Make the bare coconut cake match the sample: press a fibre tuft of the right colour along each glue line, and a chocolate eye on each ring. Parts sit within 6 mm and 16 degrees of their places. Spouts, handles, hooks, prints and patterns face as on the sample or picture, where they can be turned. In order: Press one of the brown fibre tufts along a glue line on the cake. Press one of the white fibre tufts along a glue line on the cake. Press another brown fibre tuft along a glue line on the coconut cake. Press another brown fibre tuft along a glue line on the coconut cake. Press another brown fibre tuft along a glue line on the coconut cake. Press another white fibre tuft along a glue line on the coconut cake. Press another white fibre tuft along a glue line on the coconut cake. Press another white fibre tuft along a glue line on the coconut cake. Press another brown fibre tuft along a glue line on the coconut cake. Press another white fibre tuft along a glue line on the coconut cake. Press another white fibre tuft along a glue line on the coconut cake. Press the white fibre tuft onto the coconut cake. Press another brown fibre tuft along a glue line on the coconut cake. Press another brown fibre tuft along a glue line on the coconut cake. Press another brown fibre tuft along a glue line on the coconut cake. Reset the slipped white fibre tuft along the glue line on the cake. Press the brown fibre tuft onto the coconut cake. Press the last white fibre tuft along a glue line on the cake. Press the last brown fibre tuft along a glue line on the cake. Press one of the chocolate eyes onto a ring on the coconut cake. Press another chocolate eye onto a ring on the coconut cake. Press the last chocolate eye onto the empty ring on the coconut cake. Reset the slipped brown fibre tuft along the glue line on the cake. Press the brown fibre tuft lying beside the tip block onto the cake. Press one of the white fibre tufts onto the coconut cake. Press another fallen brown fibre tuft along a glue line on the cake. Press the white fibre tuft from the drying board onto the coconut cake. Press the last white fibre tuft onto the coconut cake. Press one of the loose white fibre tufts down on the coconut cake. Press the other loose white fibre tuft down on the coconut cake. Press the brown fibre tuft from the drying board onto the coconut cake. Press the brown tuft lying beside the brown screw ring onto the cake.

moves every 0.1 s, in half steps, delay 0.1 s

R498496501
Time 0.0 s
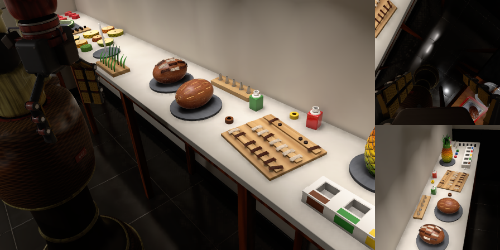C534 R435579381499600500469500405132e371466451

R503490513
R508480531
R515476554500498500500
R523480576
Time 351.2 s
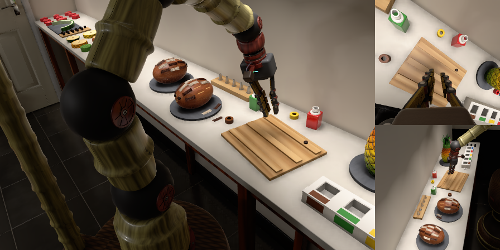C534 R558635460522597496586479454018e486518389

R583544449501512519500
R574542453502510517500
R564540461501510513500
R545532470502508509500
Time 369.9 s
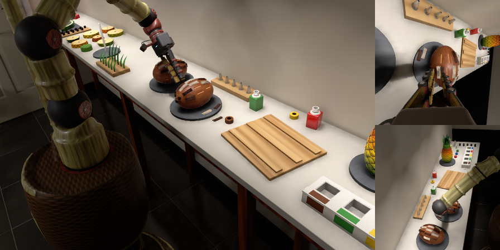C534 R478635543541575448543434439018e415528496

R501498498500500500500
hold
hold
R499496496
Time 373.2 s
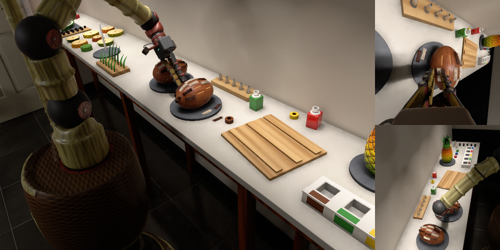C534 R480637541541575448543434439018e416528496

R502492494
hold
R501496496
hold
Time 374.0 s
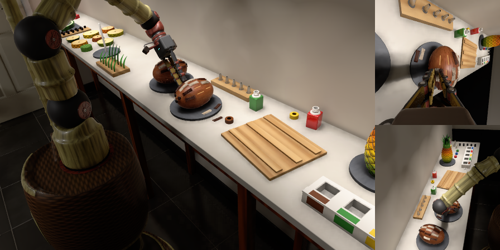C534 R481637540541575448543434439017e416528495

R502492492
hold
hold
hold
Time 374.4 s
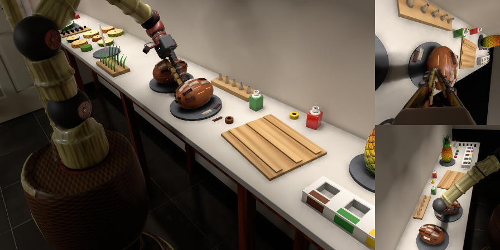C534 R481636540541575448544434439017e416528495

R502494494
R502492492
R503492490
R502494492
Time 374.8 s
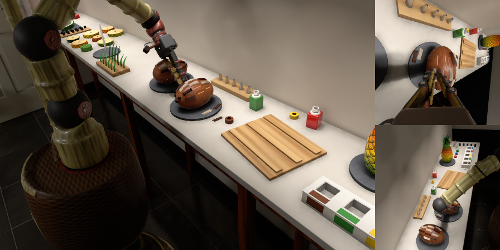C534 R482635539541575448543434439016e416527494

R502496494
hold
hold
R498496501
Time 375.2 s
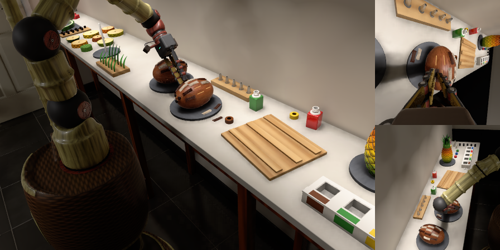C534 R482635539541575448543434439017e416527494

R495492505
R495486503
R499480498
R503484490
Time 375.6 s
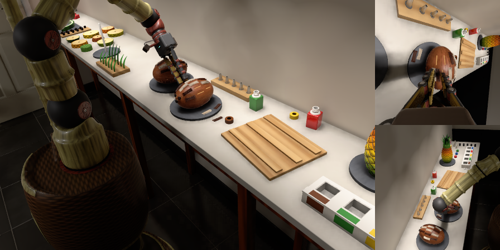C534 R481633539541575448543434439018e415526493

R506490485
R507498487
R504500491
R502500494
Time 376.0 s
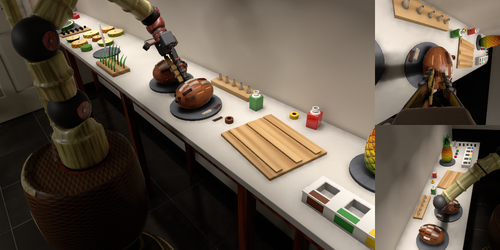C534 R483632538541575448544434439018e416526492

hold
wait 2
R501498496
hold
R499498496
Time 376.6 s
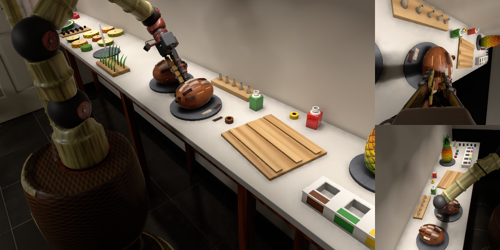C534 R483633537541575448543434439018e416526492

R499498496
R501500496
R499496498
hold
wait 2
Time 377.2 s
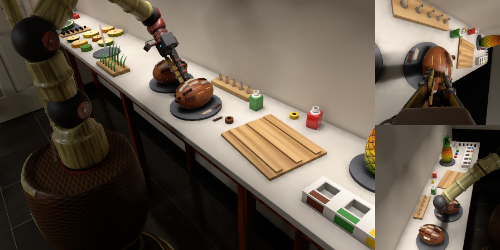C534 R483633537541575448543434439018e416526492

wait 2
R501498496
hold
R502496494
R502494492
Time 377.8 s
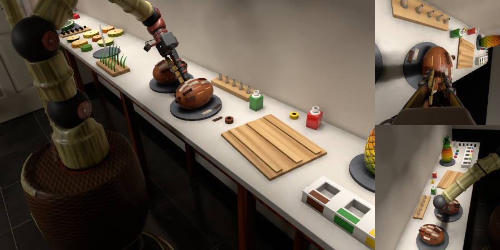C534 R483633537541575448544434439018e416526492

R502492492
R503492490
hold
hold
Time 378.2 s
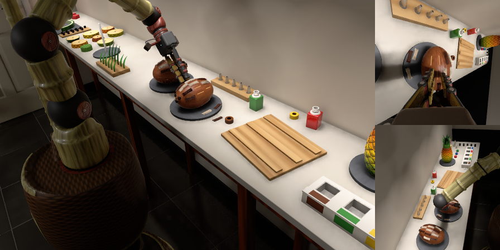C534 R484632536540575448544434439018e416525491

hold
hold
R501494496
R503492495
R504492493
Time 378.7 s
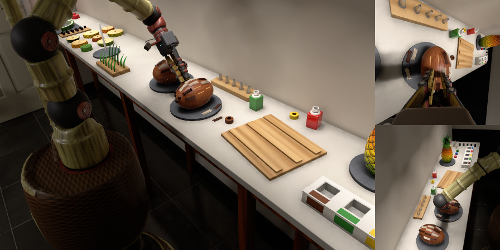C534 R484631536540575448544434439018e416525491

R503492490
hold
hold
hold
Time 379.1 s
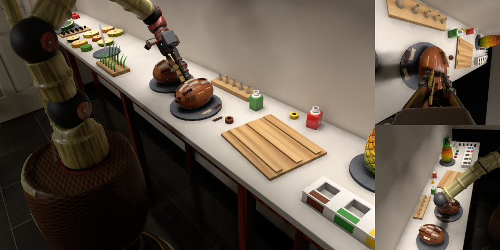C534 R484631535541575448543434439018e416525490

hold
R496490501
R492488506499498498500
R486496515493498494500
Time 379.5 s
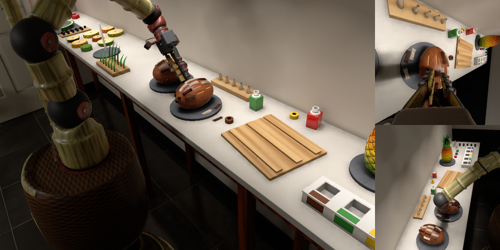C534 R484630536541575448543433439018e415525490

R480508520488500491500
R483518518485502488500
R486524513485500488500
R493514504491500494500
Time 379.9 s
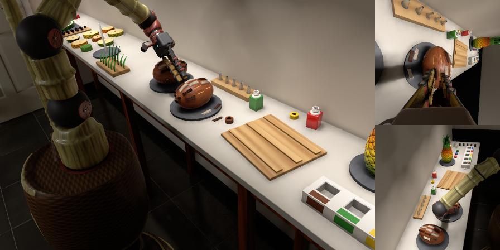C534 R481633540546566441538425446018e415528498

R497502497
hold
hold
hold
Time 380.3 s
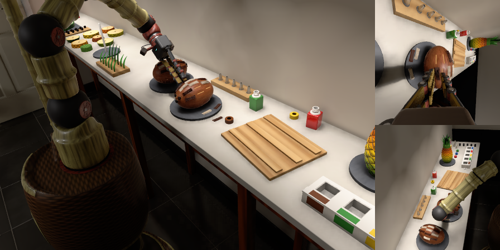C534 R480634540547564439537423448018e416531501

hold
hold
R502502494501498498500
R503506490
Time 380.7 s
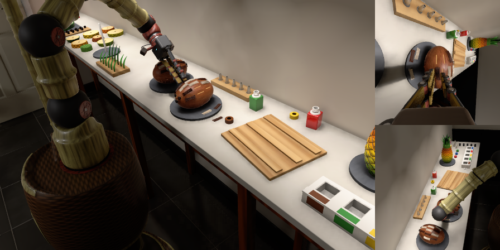C534 R480635540548564440537423448018e416531501

R503506488
R504504491
R504502493
R502500494
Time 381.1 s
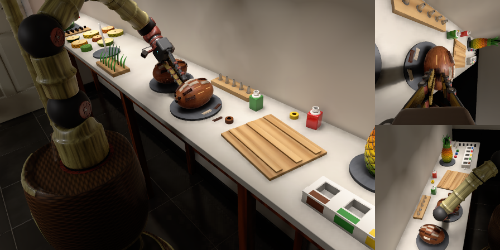C534 R481636539548564440537423448018e416531501

R500498494
R499498496
hold
hold
R499496498500500500491
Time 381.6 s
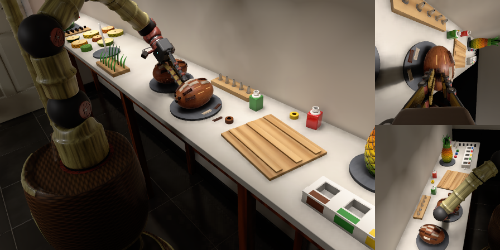C534 R481637539548564440537423448018e416531501

hold
hold
hold
hold
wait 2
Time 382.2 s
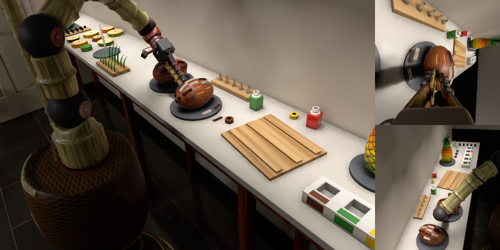C534 R481636539548564440537423448008e416531501

R499496498
R498494499
R495490505
R492486506
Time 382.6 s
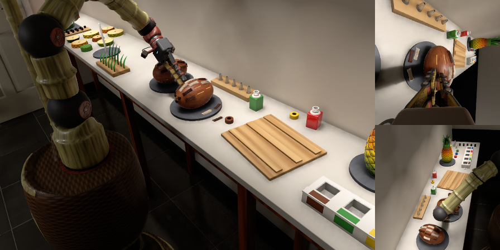C534 R481636539548564440537423448008e416531501

R498482499507500504500
R504480491516502510500
R510478486521502516500
R512480487519502515500
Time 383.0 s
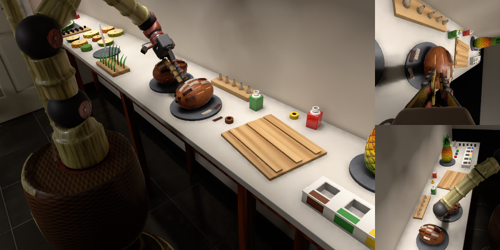C534 R481632539543572446541431441008e415527494

R506486491514502510500
R502494494507500506500
R501496496503500503500
R501496498
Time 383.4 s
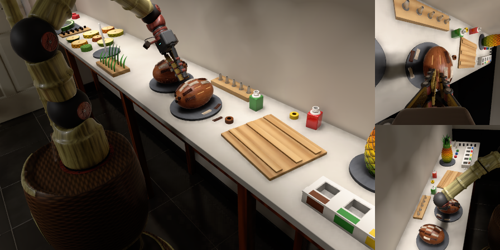C534 R483631538539578451545438436008e415524490

hold
hold
R493504502492500492511
R488510507481498485500
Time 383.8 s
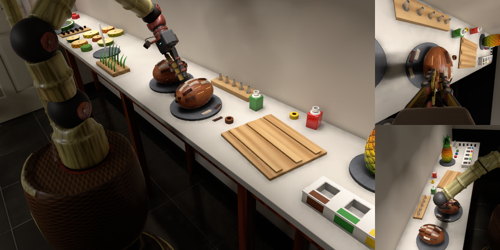C534 R483631538539578450544437436008e415524490

R487516511477498484500
R489516510479500484500
R490514506479500484500
R489510503481498487500
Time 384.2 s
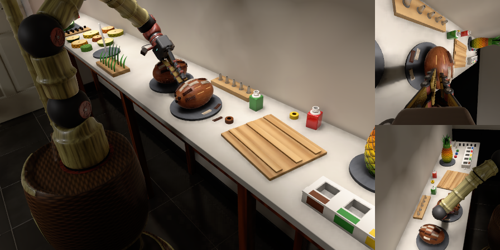C534 R480635541549561438535421450015e416532503

R491506502488498491500
hold
R499498498
R499498498500500500500
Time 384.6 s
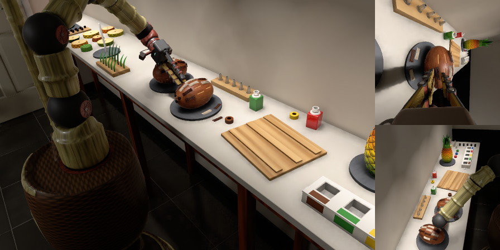C534 R479636541552556435532417454019e415534507

hold
hold
hold
R502500494494498500500
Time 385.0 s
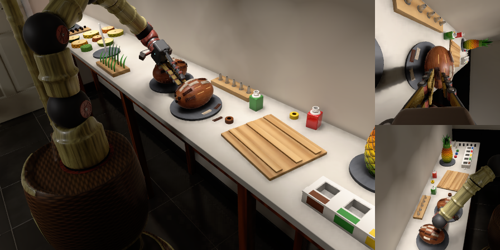C534 R479637542552556435532417455019e415534507

R504504491489496501500
R504506491492496500500
R504502491498498499500
R503502490
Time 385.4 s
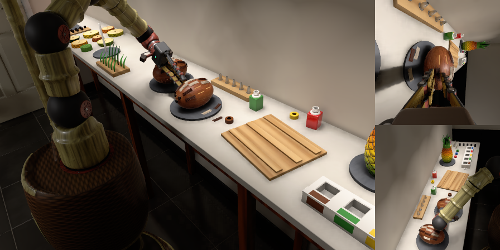C534 R480638540553552433533415460019e416536509

R502500492
R502500494
hold
hold
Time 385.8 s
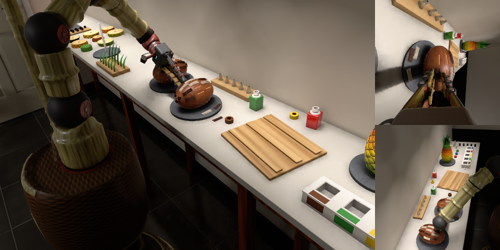C534 R481639539553552433534415460019e416536508

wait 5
R501498496
hold
hold
hold
hold
R499498496500500500490
R499496498
hold
hold
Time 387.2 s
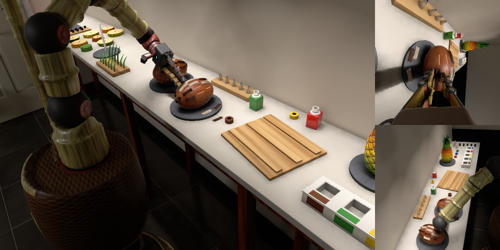C534 R481639539553552433534415460017e416536508

hold
hold
hold
R498494499
R495492503
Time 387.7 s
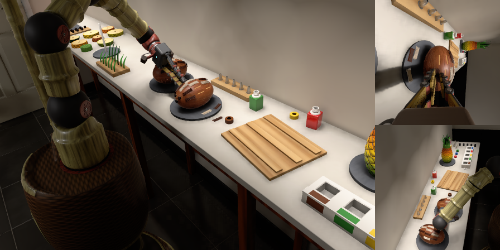C534 R481639539553552433534415460011e416536508

R493492504
R493492504
R493490504
R495492503
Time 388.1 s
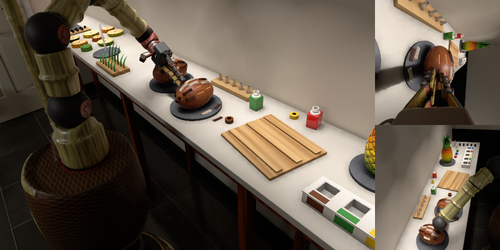C534 R479638541553552433534415460011e416536509

R498494499
hold
hold
hold
R504490493511502507500
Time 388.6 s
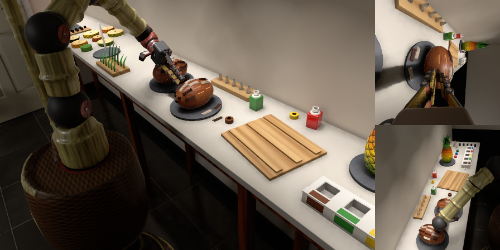C534 R479637542553552433534415460011e416536509

R507482487521504514500
R511474482527504515500
R511476482527504515500
R510478486525504515500
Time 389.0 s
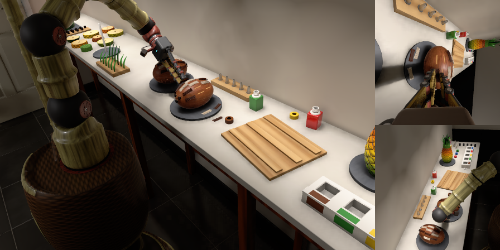C534 R481634539546566441540425447011e416528497

R509482490523504514500
R506486493514502508500
R503490495507500504500
hold
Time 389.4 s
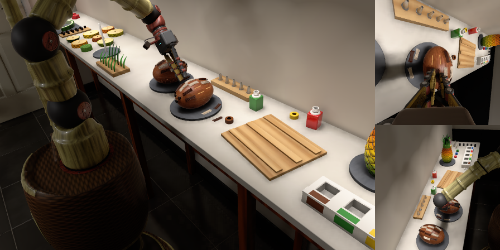C534 R483631537539577450544437436011e415524490

hold
hold
R502504492
R503510488502500501500
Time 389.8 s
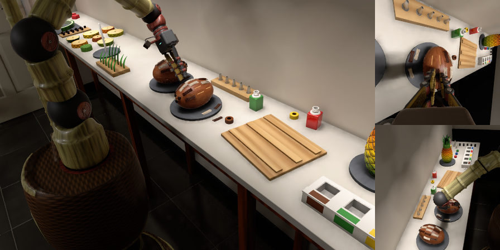C534 R483631537539578451545437436011e415524490

R505510489
R504504491
hold
hold
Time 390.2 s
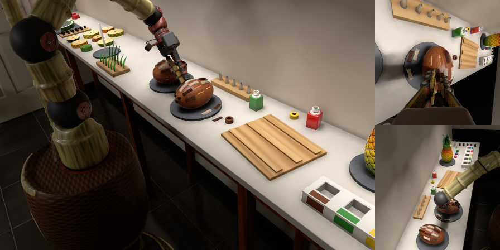C534 R484633536538578451545438436011e416524490

hold
R499498496
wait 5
R501500496500500500507
hold
hold
hold
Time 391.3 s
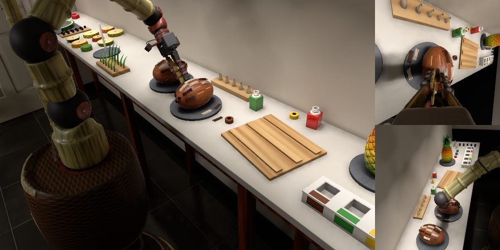C534 R484633536539578452545438436011e416524489

hold
R499498498
R499498498
hold
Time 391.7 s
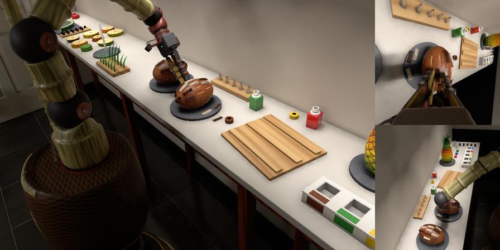C534 R484633536539578451545438436018e416524489

hold
R499496498
hold
hold
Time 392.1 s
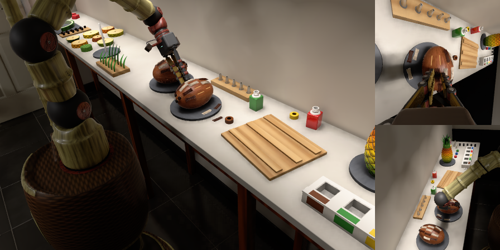C534 R484633536539578451545438436018e416524489

hold
hold
R495488503
R489478510502500501500
R483472516507498504500
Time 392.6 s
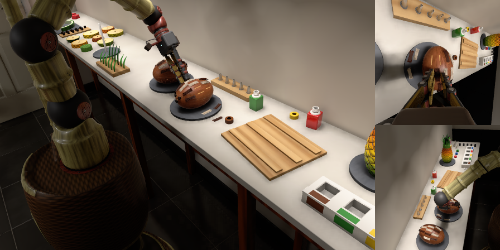C534 R483631537538579452545438435018e415524489

R478474519512496509500
R476486523517496515500
R475502524520494520500
R483524518523492523500
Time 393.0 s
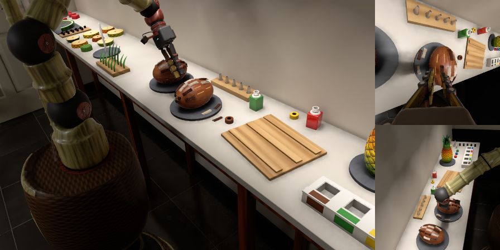C534 R479629542533586461551449431018e413521486

R489538510524492525500
R494546500524492525500
R498548499527492524500
R498548499525494521500
